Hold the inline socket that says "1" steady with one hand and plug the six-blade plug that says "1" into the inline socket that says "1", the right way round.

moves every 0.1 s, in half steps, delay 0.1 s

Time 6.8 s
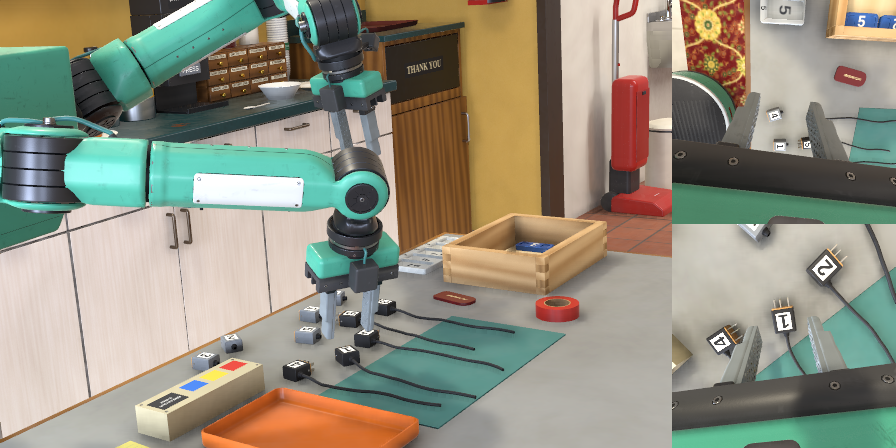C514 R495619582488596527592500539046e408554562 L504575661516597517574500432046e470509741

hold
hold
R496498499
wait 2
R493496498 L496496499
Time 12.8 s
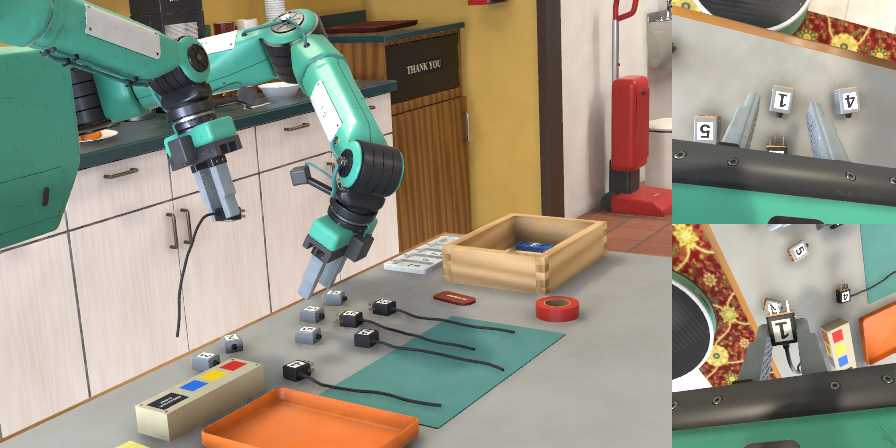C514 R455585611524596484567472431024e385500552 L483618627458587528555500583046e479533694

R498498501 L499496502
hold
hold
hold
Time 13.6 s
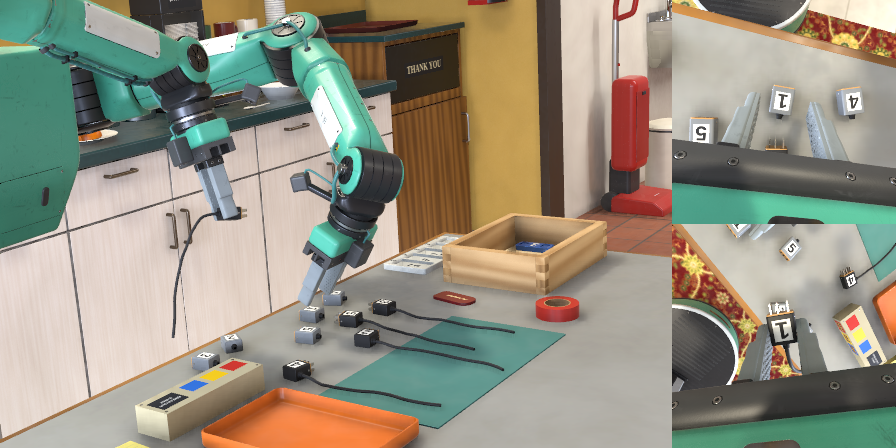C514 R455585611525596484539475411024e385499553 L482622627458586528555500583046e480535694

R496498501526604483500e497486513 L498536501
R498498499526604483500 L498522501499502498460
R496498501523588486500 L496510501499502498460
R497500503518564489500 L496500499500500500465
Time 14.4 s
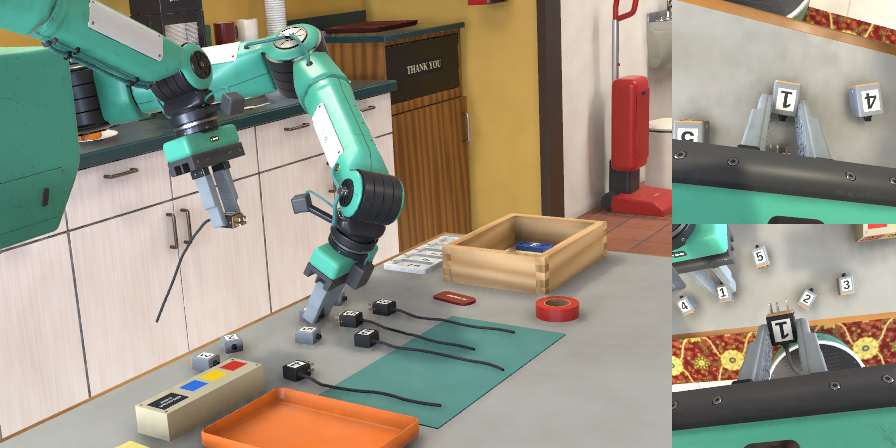C514 R455588613524596484445500416024e386496558 L482629627458586528555500583024e480539692

R509572549
R514578552
R522576552
R530574550 L498498501
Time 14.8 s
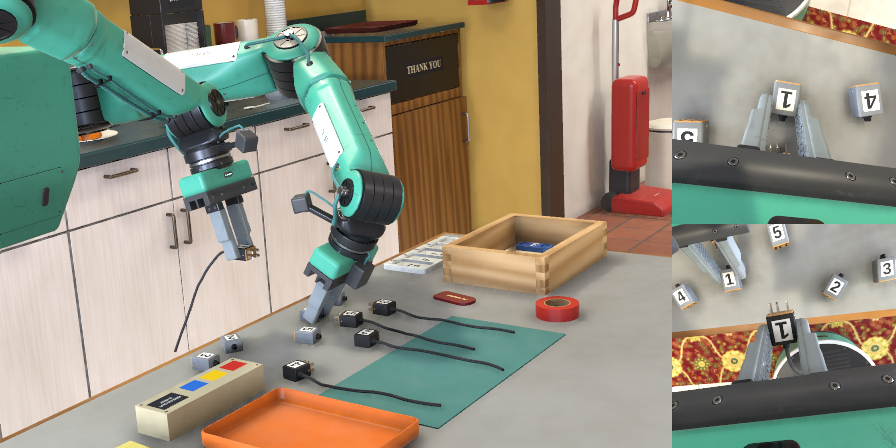C514 R458604623524596484445499416024e396502567 L482629627458587528555500583024e480539692

R539570546
R545568544
R538562535
R526554526e531572515
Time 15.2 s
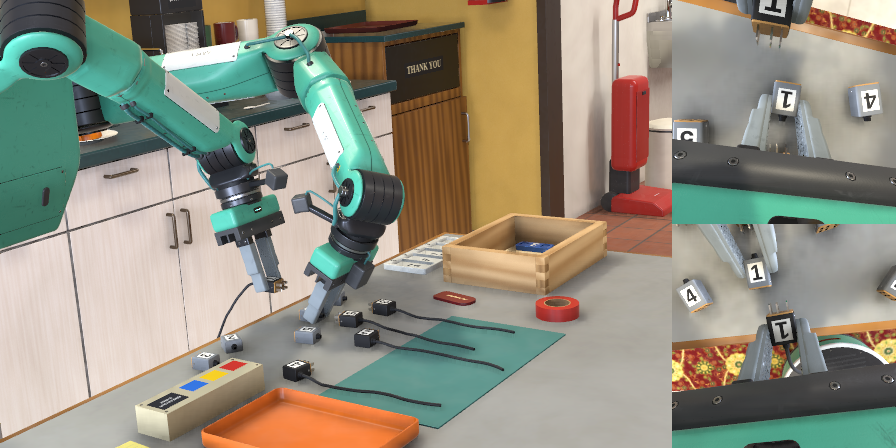C514 R467620633524596484445499416024e407514578 L482629628458587528555500583024e480539692

R514536513e518556497
R503522503
R498508499
hold
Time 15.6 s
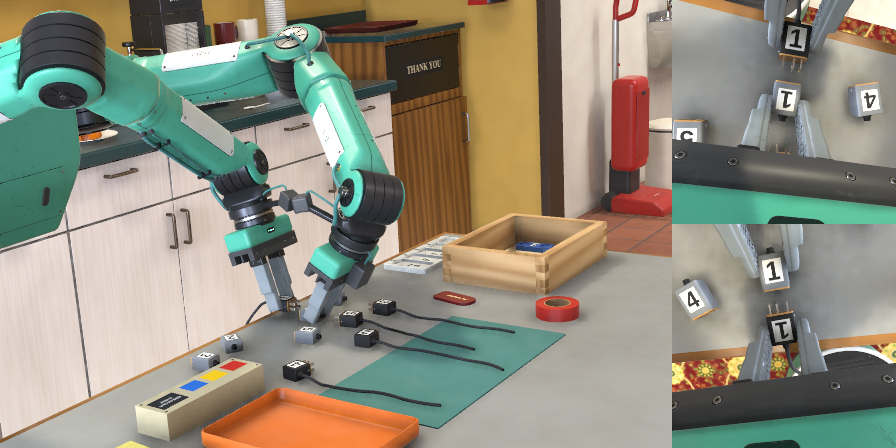C514 R470627635524596484445500416024e411524580 L482629628458587528555500583024e480539692

R498498501
hold
hold
hold
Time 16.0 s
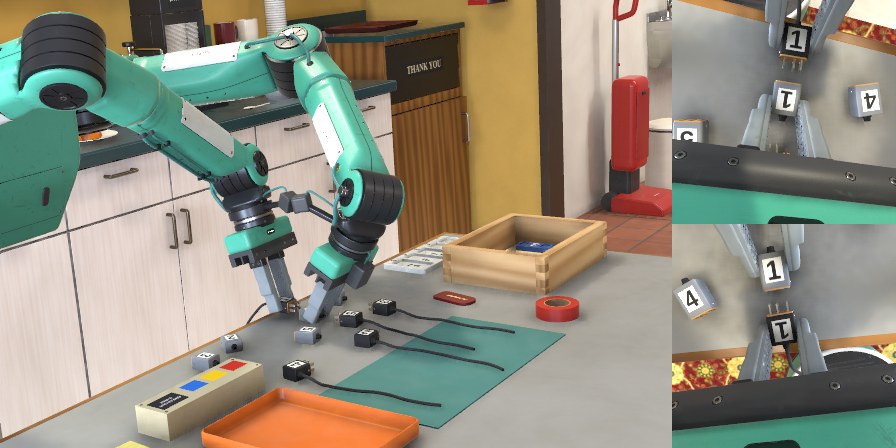C514 R470627636524596484445500416024e412525580 L482629628458587528555500583024e480539692

hold
hold
hold
R503506495501504498500e502518491
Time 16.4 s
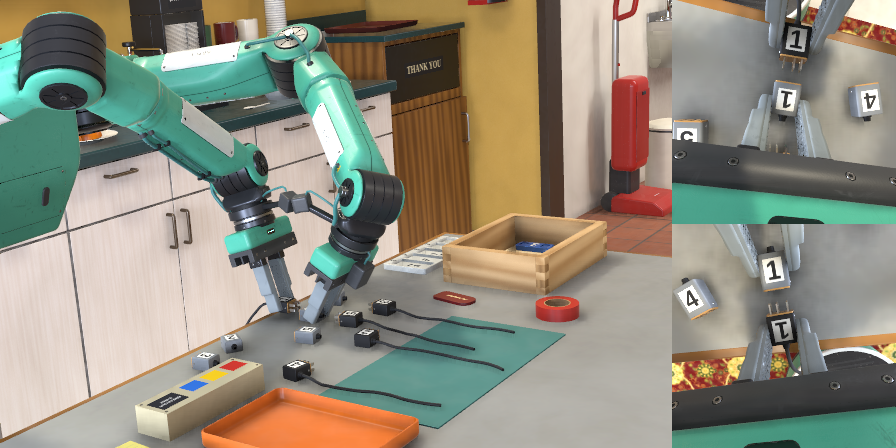C514 R470627636524596484445500416024e412525580 L482629628458587528555500583024e480539692

R506512492e505532486
R507510494501502498500e502528485
R505502495e503526487
R501498498
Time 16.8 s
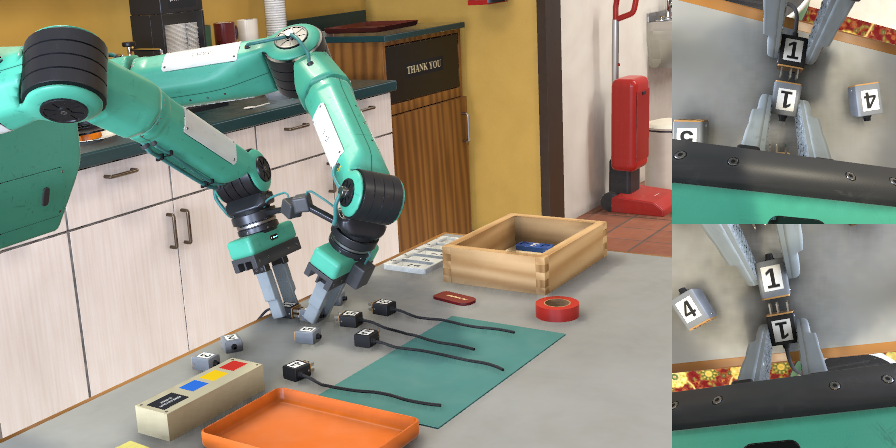C514 R472629635525595484444501417024e412528578 L482629628458586528555500583024e480539692

R501498496
R503498495
R505498495 L496498501
R505498495 L494498502
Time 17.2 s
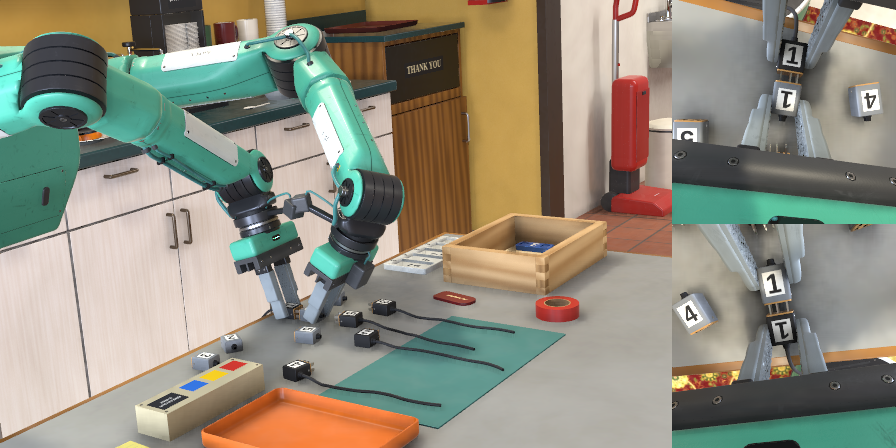C514 R473629634525595484444501417024e412530577 L482629628458587528555500583024e480539692

R506496492 L493498504
R510496491 L491498505
R513498488 L489500505
R515498486 L487500506
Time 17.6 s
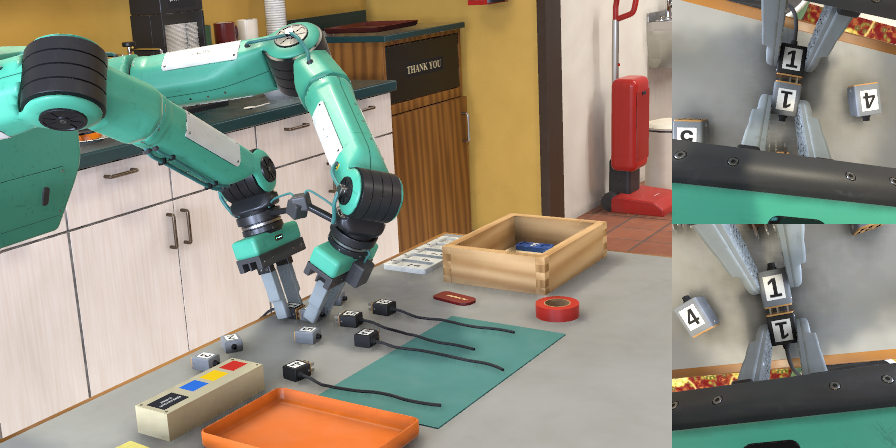C514 R473629634524596485444501417024e412531577 L483628628459587527555500583024e480539693

R517498485 L483500507
R517498485
hold
hold
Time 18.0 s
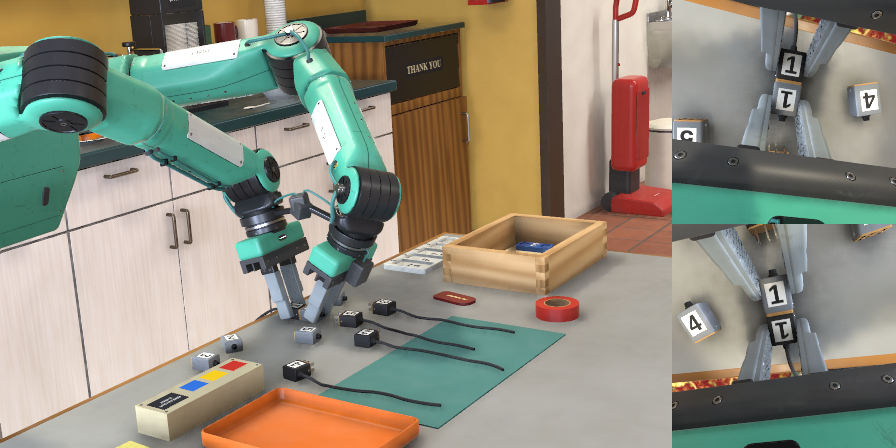C514 R475629633524596485444501417024e412531576 L483628628460588527555500583024e480538693

L483500507
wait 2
R509498487
R506498490 L488500503
R502498493 L492500502
